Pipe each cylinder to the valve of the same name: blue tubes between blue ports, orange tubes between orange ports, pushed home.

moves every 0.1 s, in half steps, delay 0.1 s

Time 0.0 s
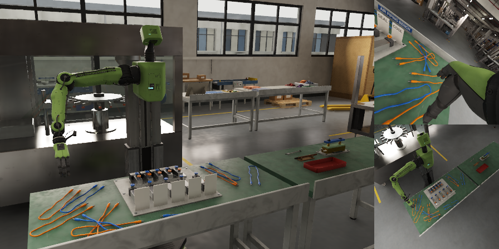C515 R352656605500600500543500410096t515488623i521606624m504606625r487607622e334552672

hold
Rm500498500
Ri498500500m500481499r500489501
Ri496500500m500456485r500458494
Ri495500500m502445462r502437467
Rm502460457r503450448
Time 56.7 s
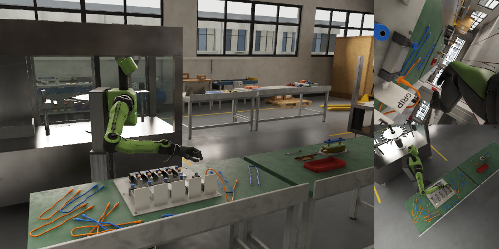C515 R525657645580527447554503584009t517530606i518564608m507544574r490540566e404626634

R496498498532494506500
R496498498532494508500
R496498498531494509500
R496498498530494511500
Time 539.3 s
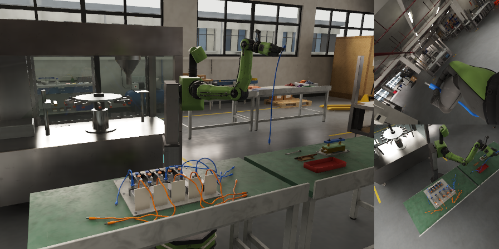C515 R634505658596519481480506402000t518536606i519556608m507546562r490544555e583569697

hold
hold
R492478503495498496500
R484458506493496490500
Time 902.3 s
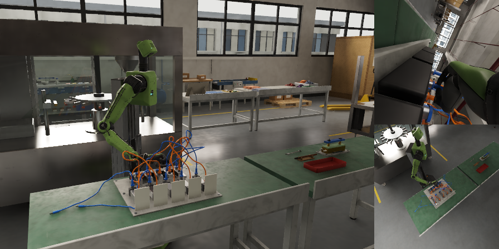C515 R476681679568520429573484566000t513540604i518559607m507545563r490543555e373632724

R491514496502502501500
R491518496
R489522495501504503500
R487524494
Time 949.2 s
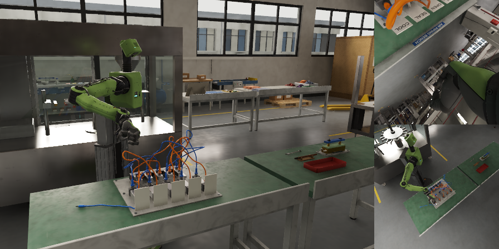C515 R432611577477511403593533481009t517530607i518564608m506544574r490540566e357569652

R432556470513528482500e494508504
R433562479513526480500e491518505
R430568484513526480500e488524508
R432572491514526478500
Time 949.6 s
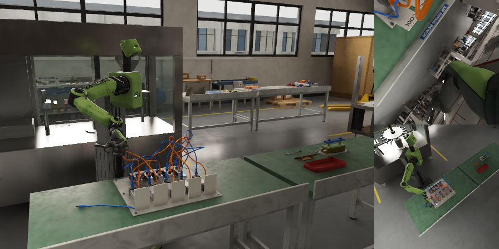C515 R414625569458527413590521463009t517530607i518564608m506544574r490540566e355573653

R435572499514526478500
R441566504513522482500
R449558506511520485500
R462544507508514488500
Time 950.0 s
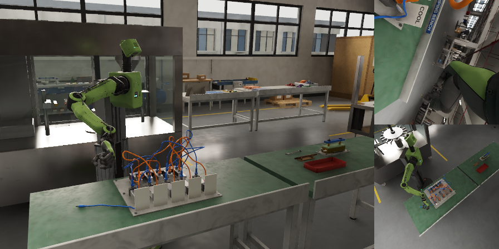C515 R400641569449542425585511448009t517530607i518564608m506544574r490540566e352580655

R475532506506510492500
R488516503
hold
hold
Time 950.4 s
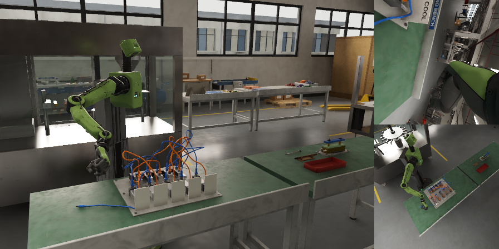C515 R395647570446547430582509443009t517530607i518564608m506544574r490540566e351582656

hold
B502500496
B509500485
B518500470
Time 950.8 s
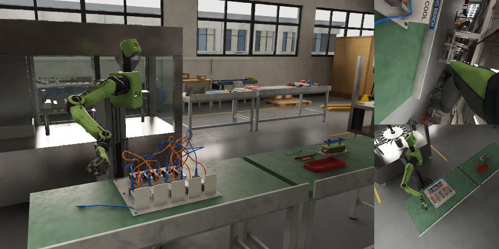C515 R394647570446547430581509443009t517530607i518564608m506544574r490540566e350582656

R501500498500502500500 B527499456
R501502498 B534498445
B539498437
B541498435
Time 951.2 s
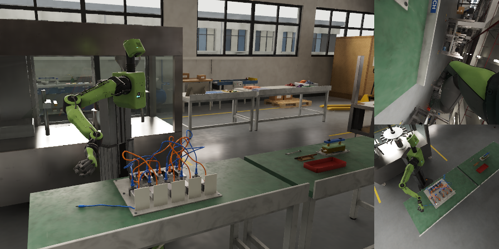C515 R373647566435547440571509430009t517530607i518564608m506544574r490540566e343582658

R498500499 B541498433
B538498436
B533498444
R499498502 B527499456
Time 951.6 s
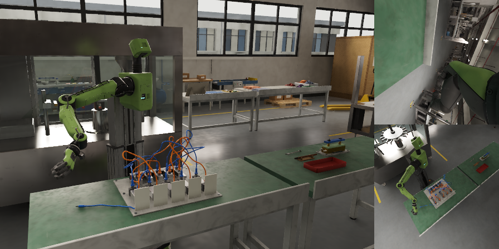C515 R350647564426547452558509419009t517530607i518564608m506544574r490540566e337582660

R501498503 B518499470
B508500485
R504498502
hold
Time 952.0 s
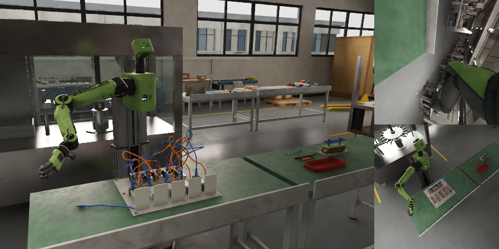C515 R337647565421547459550509414009t517530607i518564608m506544574r490540566e334583662

R499498502
hold
hold
hold
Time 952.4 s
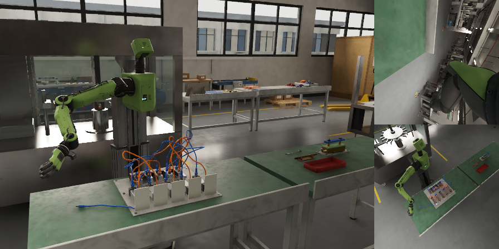C515 R337647565421547459550509414009t517530607i518564608m506544574r490540566e334583662

hold
R513508510499504493500
R528518517498508486500
R541528525498512479500
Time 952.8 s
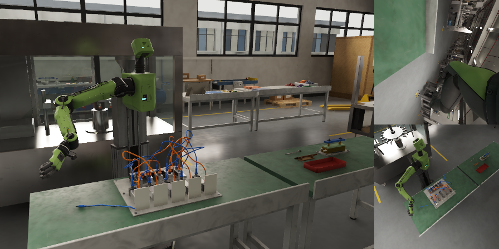C515 R339648567422549461548506413009t517530607i518564608m506544574r490540566e334586663

R552534532497514472500
R554538535498514471500
R550542535500516471500
R547548536502516470500
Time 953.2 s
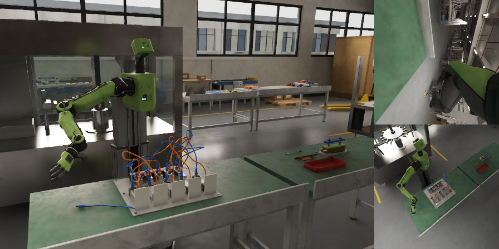C515 R348655572429562467540497409009t517530607i518564608m506544574r490540566e335594666

R545556536502516470500
R543564537504516471500
R540568538506516472500
R537572536507514475500
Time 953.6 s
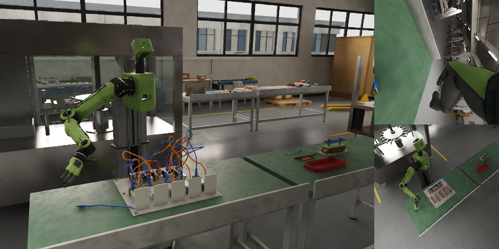C515 R360670582442579478525491404009t517530607i518564608m506544574r490540566e340610672

R533576534509514475500
R526572531509514480500
R520564524507512484500
R515548520505508489500
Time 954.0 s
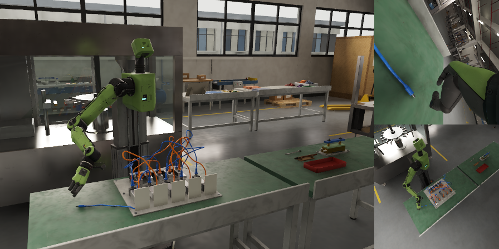C515 R367686589455588488514494401009t517530607i518564608m506544574r490540566e347621677

R511534514503504493500
R506518507502502496500
hold
hold
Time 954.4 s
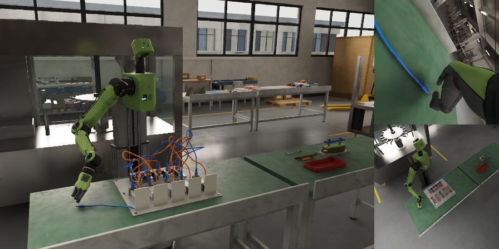C515 R369693592459591492510496401009t517530607i518564608m506544574r490540566e349624679

R508510501500500496500
R516522503500498491500
R516528503501498492500
R512526503
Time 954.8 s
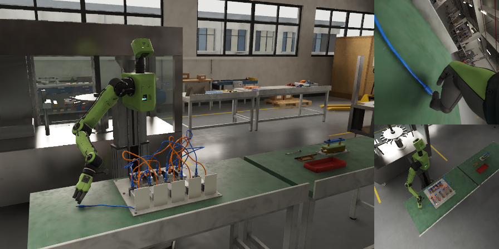C515 R371695592462592492511495401009t517530607i518564608m506544574r490540566e350625679

R506522501502498496500
R502518501
R500512500
R500508500
